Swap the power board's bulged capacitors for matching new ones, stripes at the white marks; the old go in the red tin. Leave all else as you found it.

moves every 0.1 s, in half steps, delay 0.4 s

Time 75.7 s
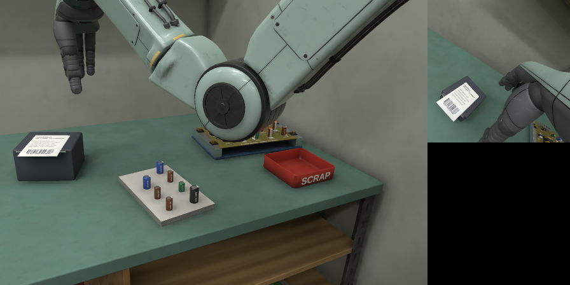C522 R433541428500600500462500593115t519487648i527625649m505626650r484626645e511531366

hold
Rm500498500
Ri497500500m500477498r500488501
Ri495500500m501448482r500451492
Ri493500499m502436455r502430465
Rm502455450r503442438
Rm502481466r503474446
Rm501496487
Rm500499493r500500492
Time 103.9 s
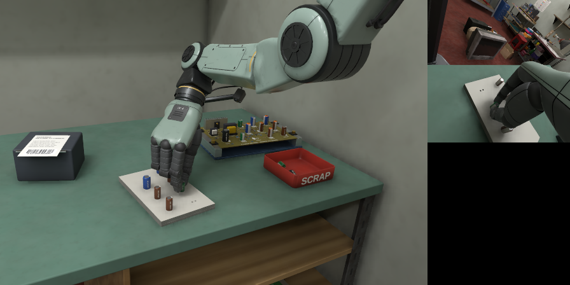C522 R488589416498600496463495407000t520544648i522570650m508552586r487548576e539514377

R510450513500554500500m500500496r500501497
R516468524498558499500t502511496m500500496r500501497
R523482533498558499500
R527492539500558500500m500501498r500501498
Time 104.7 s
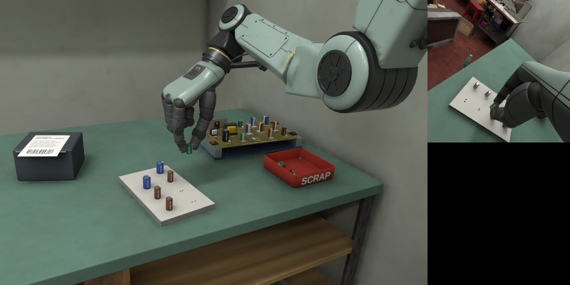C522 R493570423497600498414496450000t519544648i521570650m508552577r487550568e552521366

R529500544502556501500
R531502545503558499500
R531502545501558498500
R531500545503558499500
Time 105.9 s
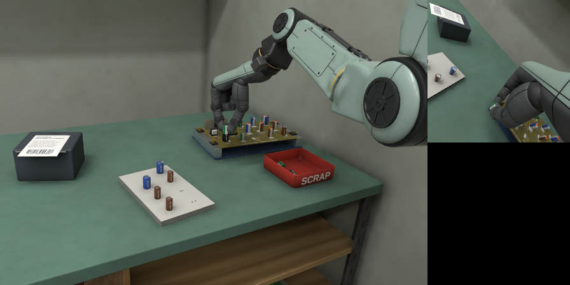C522 R513570453496600502430496572000t519544648i521570650m508553576r487551568e561526351

R529500546501558498500
R529500546502558496500
R529500546502558496500
R529500546501558498500
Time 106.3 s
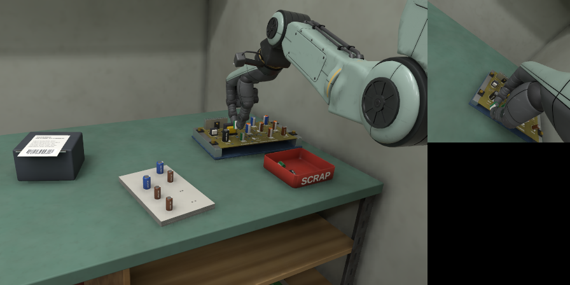C522 R520570463497600503468496595000t519544648i521570650m508553576r487551568e560525352

R529502544501558498500
R529506544502556496500t503511497i502489496m500501499r500501500
R526508543502556496500
R521508534501546498500
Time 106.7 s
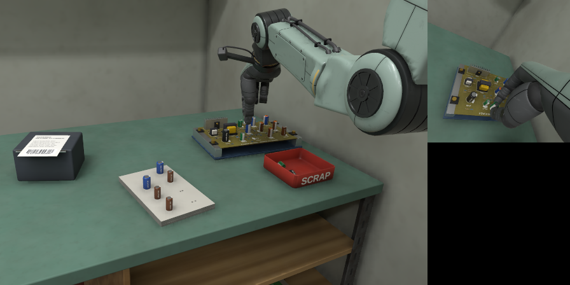C522 R527570473499600504512496599000t519544648i521570650m508553576r487551568e556524359

R515508526499534497500
R510506513499520497500
hold
hold
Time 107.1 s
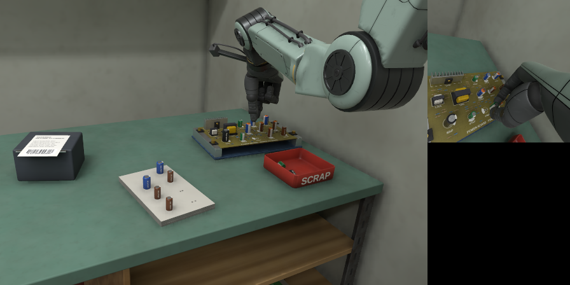C522 R533572482501600504550496587000t520543648i522569650m508554575r487552568e552520370

R500498500
R499500502
R502512501500502500500
R503528499500506500500
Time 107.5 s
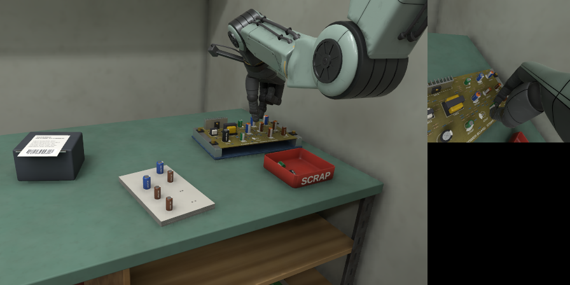C522 R534573483502600503557496582000t520543648i522569650m508554575r487552568e550518374

R504540500
R503546499500504500500
R503540499
R500526500
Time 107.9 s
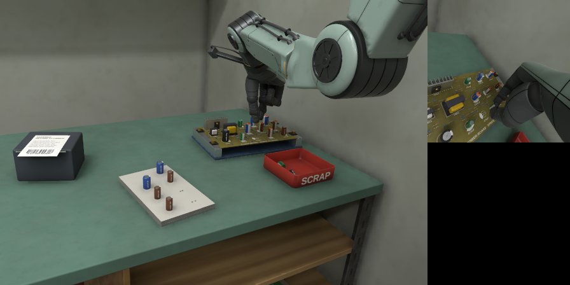C522 R535576483502600503559496581000t520543648i522569650m508554575r487552568e550518374

R500516500
R500514500
hold
hold
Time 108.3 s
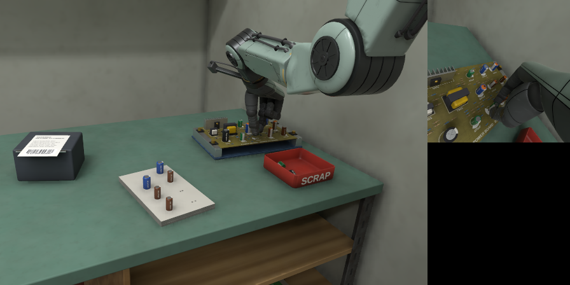C522 R535584483502600503560496580000t520543648i522569650m508554575r487552568e549517375

R501504498
hold
Rt502510497i501492497
R500502500t501504499i501497499
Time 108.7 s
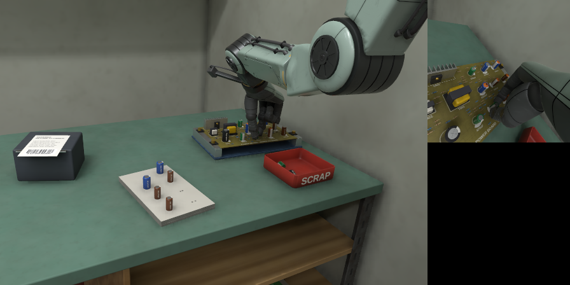C522 R535586483502600503560496580000t520543648i522569649m508554575r487552568e549517375

R500500500t500499500i500500501
Ri500501500
Rt500499500
Rt500499500i500501499
Rt500498500i499502500
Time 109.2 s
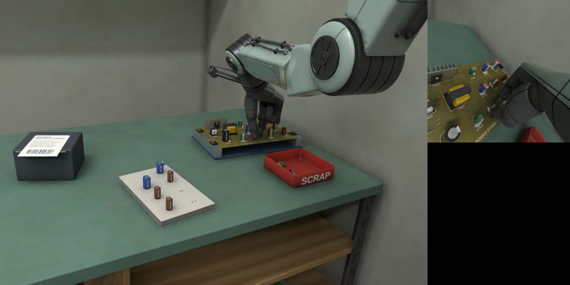C522 R535586483502600503560496580001t520542648i522570650m508554575r487552568e549517375

Rt500496500i499503500
R500498500m500500502r500499501
R500482500i500502500m500499506r500498506
R502460501i500502500m500499505r500497508
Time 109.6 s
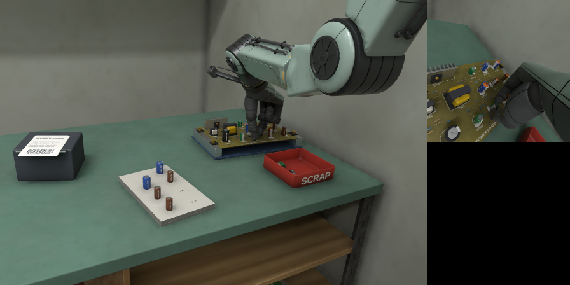C522 R535586483502600503560496580003t520540649i522571649m508554575r487552568e549517375

R518444509500496500500m500499508r500498508
R537440520500492500500m500501505r500499506
R543480522500490500500m500501505
R537538520500492500500m500500503r500500502
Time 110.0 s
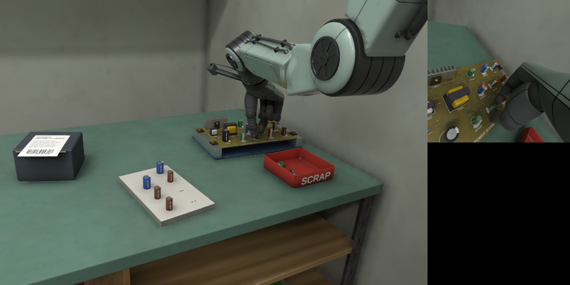C522 R535581484502600503560496580008t520537648i521575650m508553580r487549573e550518375

R521558511500494500500m500500503
R505546504
R500526500m500500502
hold
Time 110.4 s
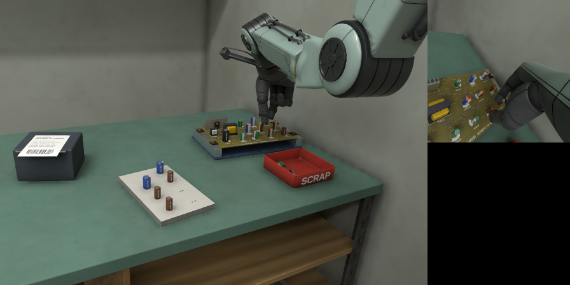C522 R544578488502600503555496583008t520537648i521575650m508553586r487548579e553518375

R501502498
hold
hold
hold
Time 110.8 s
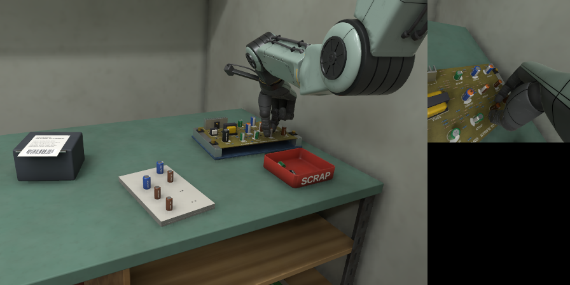C522 R544585488502600504554496584008t520537648i521575650m508553589r487548579e553518376

Rt500502500
R500502500t500504500i500497500
hold
Rt499504500
Rt499504500i500497500
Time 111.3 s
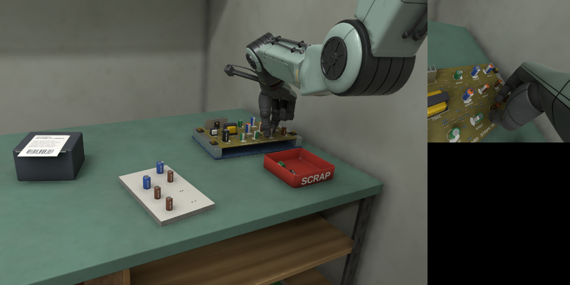C522 R544585488502600504554496584008t520537648i521575650m508553589r487548579e553518376

R500498500
R500484500t500499500i500499500
R501466498t501504499i501497499m500499500
R504446491500494500500t501509497i501493497m500499496r500500497
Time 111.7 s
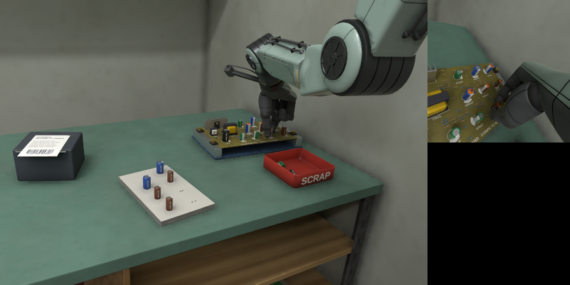C522 R544585488502600504554496584002t519542649i521572650m508553589r487548579e553518376

R511434479500486500500t502513496i502490497r500500496
R523450455500472500500m500500496
R533472434500456500500t501510497m500500496r500500497
R540490423498450499500i501489497m500500496r500500497
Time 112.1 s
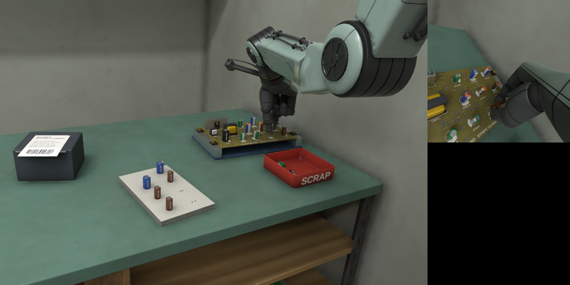C522 R545578487502600504553496585000t520543648i522571649m508552588r487548579e554518374

R539496425500450500500t501510497m500500496r500500497
R536502428499452502500m500500496r500501497
R536504428499452502500t501511496m500500496r500501497
R535512430500454500500
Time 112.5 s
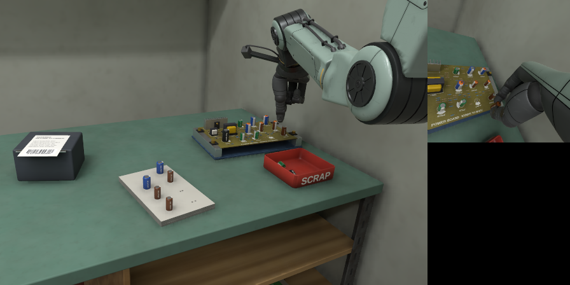C522 R551570475502600504526495596000t520544648i522571650m508552582r487548574e561524357

R533528434500456500500m500501498r500501497
R530542443498462499500
R520546463498476499500
R509538482497488501500i502489496m500501499r500502499
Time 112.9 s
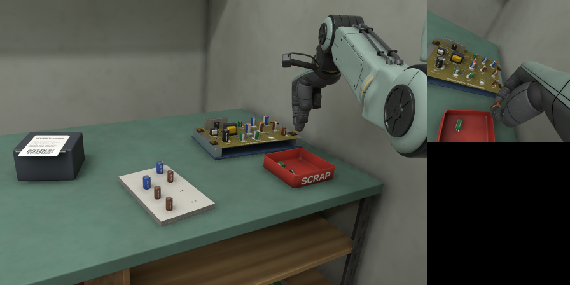C522 R559571459500600505490495599000t520544648i521571650m508552578r487549570e565527341

R502520494
hold
R500500500
hold
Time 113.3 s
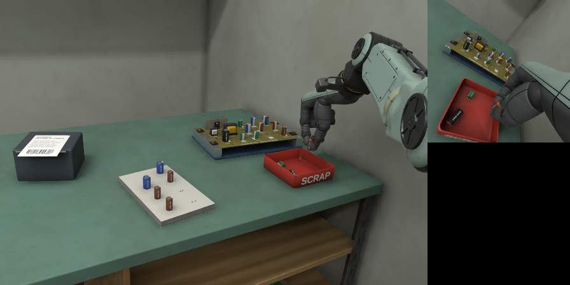C522 R563580450499600504470495595000t520544648i521571650m508554577r487551568e565527335

R502508501t500507498i501494498
R503528503t500501500i500499500
R503542503t500499500i500501500
R502538501
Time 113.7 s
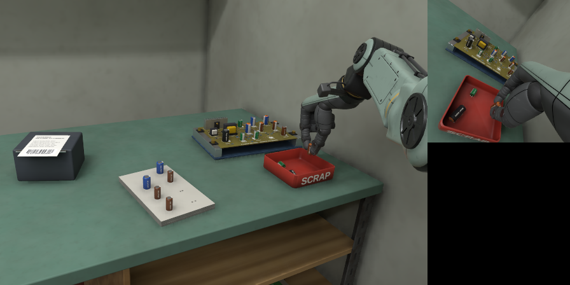C522 R563580450498600504470496595000t520544648i522571650m508554576r487552567e565527335

R500524500t500499500
R500512500t500499500i500501500
Rt500498500i499502500
Rt500498500
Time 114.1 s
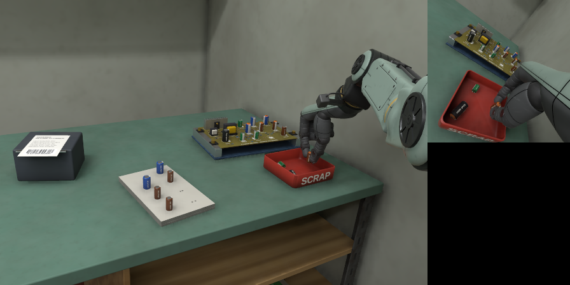C522 R564588450498600504470496595002t520542648i522572650m508554576r487552567e565527336

R500492500t500497500m500500502r500499503
R500472500t500497500i500501500m500498508r500497507
R494452498500498500500t500497500i500501500m500499505r500497508
R480436490500494500500m499499508r500498507
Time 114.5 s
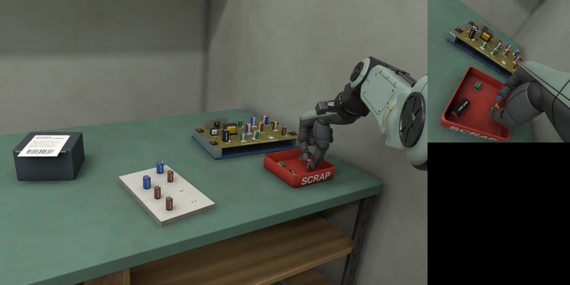C522 R564589450498600504470496595004t520541648i521574650m508554576r487552567e565527336

R461436480500488500500i500501500m499500506r500499505
R437460468500480500500m500500506
R420484459500476500500r500500502
R412496456500474500500m500500502
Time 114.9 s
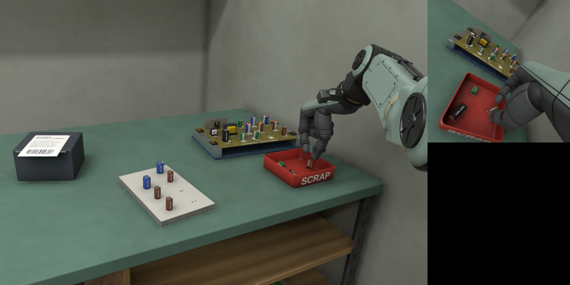C522 R562580449498600504468495595008t519537648i521575650m508553583r487548576e565527335

R410500455497474501500
R412502456497474501500
R410502455499472502500
R410500455499472502500
